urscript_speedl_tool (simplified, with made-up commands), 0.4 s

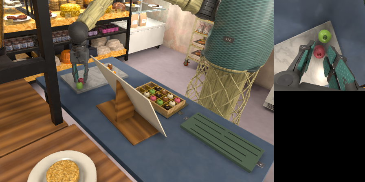R -231 534 912, 0 100 -1, -100 0 -3, 32. Camera 586, 5 54 84, 100 -10 0

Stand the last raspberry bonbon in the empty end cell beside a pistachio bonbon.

speedl(in_tool([0.002, 0.000, 0.000, 0.00, 0.00, 0.00]), a=5)
rq_move(200)
